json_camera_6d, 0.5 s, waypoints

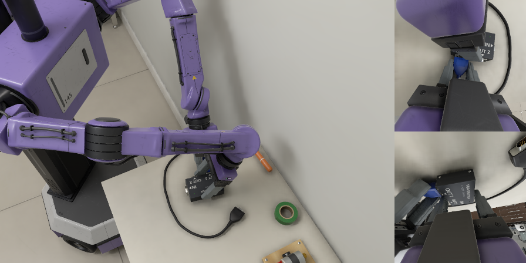R 18 150 1057, -48 61 63, 27 79 -56, 64. L 27 102 1109, 16 95 27, -97 21 -14, 33. Camera 1746, -1 -57 -82
{"right": {"position": [0.018, 0.150, 1.057], "rotation": [0.838, 0.097, 0.537, 0.265, 0.788, -0.555], "gripper": 0.064}, "left": {"position": [0.027, 0.102, 1.109], "rotation": [0.191, 0.234, -0.953, -0.968, 0.206, -0.144], "gripper": 0.033}}

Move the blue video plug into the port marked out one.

{"right": {"position": [0.019, 0.151, 1.058], "rotation": [0.839, 0.095, 0.536, 0.267, 0.786, -0.557], "gripper": 0.079}, "left": {"position": [0.026, 0.101, 1.110], "rotation": [0.186, 0.234, -0.954, -0.970, 0.200, -0.140], "gripper": 0.053}}
